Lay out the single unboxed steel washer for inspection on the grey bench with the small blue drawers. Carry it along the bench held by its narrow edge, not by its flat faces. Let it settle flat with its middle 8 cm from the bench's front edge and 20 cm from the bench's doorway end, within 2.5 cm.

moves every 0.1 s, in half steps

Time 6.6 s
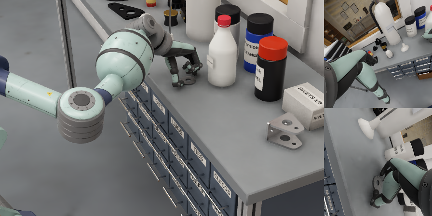C534 R516691560537589473560499580031t516516607i516578608m506544574r490540566e453659476 L426630604500600501425500433096t515512623i521394624m504394625r487393622e352594647

R497506499
R497498499 L497500499
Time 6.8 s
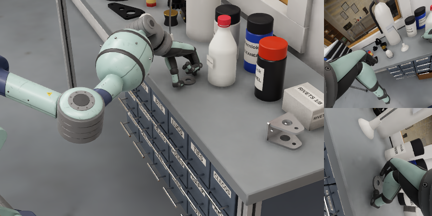C534 R516691560537589473560499580030t515516607i516578608m506544574r490540566e453659476 L426630604500600501425500433096t515512623i521394624m504394625r487393622e352594647

hold
hold
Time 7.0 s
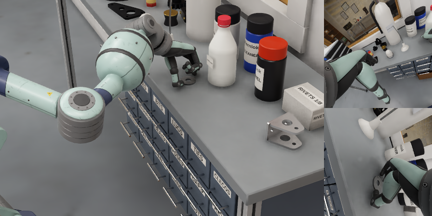C534 R516691560537589473560500580031t516516607i516578608m506544574r490540566e453659476 L426630604500600501425500433096t515512623i521394624m504394625r487393622e352594647

hold
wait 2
R499496496
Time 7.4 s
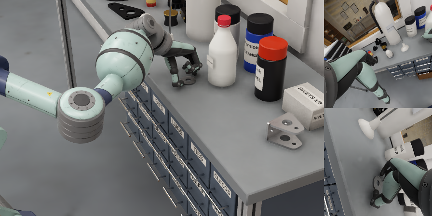C534 R516691560537589473560500580031t516516607i516578608m506544574r490540566e453659476 L426630604500600501425500433096t515512623i521394624m504394625r487393622e352594647

Rt500501499i500498500
Rt501504499i501495500
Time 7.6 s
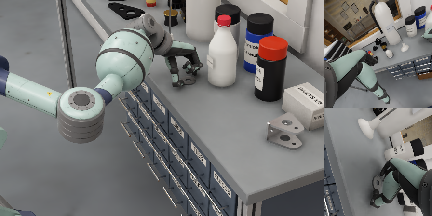C534 R516690560537589473560500580029t516516607i516577608m506544574r490540566e453659476 L426630604500600501425500433096t515512623i521394624m504394625r487393622e352594647

Rt500504499
Rt501505500i501495500
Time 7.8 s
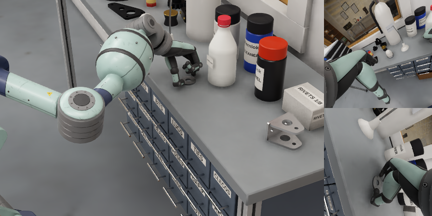C534 R516690560537589473560500580025t516519606i517574608m506544574r490540566e453659476 L426630604500600501425500433096t515512623i521394624m504394625r487393622e352594647

Rt500504500i500495500
Ri500495500
Rt500498500i500499500
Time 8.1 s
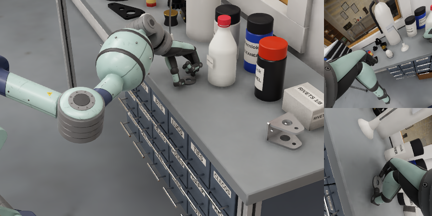C534 R516690560537589473560499580022t516521607i517572608m506544574r490540566e453659476 L426630604500600501425500433096t515512623i521394624m504394625r487393622e352594647

Rt500501499i501497498m500500499r500500499
Rt500505498i501494497m500500497r500500497
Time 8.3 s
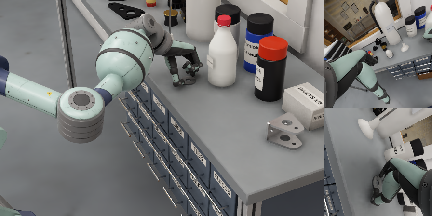C534 R516690560537589473560499580023t517520607i517571608m506544574r490540566e453659476 L426630604500600501425500433096t515512623i521394624m504394625r487393622e352594647

Rt500507498i501493497
Rm500500497r500500497
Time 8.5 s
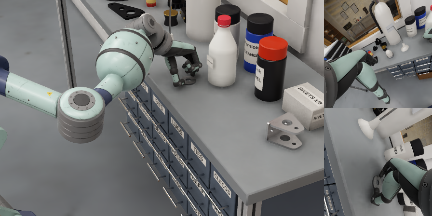C534 R516690560537589473560500580022t516520607i517571607m506544572r490540564e453659476 L426630604500600501425500433096t515512623i521394624m504394625r487393622e352594647

Rt500508498i501491497m500500497r500500497
Rm500500497
Rm500500497r500500497
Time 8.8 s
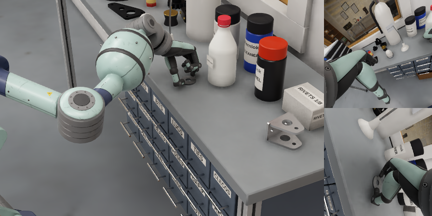C534 R516690560537589473560500580022t516520607i517571608m507544569r490540561e453659476 L426630604500600501425500433096t515512623i521394624m504394625r487393622e352594647

hold
Rt501508497m500500497r500501497
R499496498
